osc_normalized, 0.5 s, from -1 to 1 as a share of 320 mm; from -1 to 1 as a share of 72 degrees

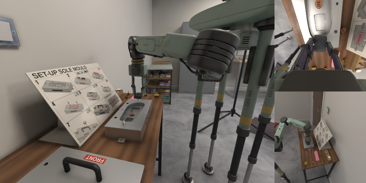R 555 -164 911, 0 -1 -100, 69 -72 0, 39. Base. Camera 826 409 1109, -40 -87 -29, -90 43 -4

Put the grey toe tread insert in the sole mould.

[0.109, 0.101, -0.139, 0.002, 0.006, 0.077, 0.50, 0.000, 0.000, 0.000]
